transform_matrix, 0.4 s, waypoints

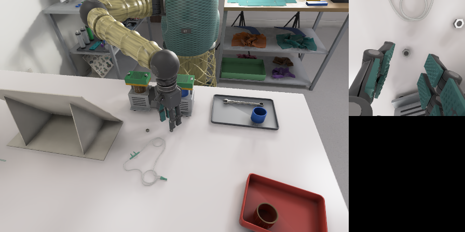R 892 2 66, 0 0 -100, -67 -74 0, 45. Base. Camera 1402 114 603, -69 -13 -71, -13 99 -5
matrix: 0.738 -0.675 0.002 0.892 -0.675 -0.738 0.003 0.002 -0.001 -0.004 -1.000 0.066; gripper: 0.045
base: 0.000 0.000 0.000

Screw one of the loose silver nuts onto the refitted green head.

matrix: 0.772 -0.635 0.002 0.894 -0.635 -0.772 0.004 0.002 -0.001 -0.004 -1.000 0.046
